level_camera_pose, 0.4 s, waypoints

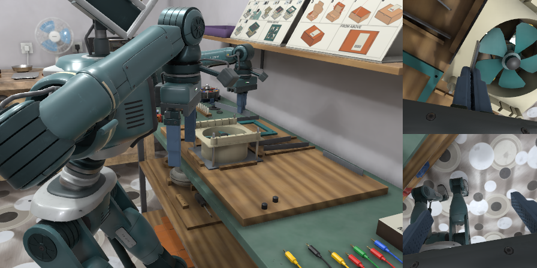R -32 233 606, 0 100 0, -18 0 -98, 110. L 151 348 1289, 0 100 1, -78 0 -63, 2. Base. Camera 1333, 0 33 95, 100 -1 0
R492558401500600500482500402110 L538587572500600501422500437002 B500500500

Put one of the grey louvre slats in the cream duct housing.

L542590554500600500409500459000
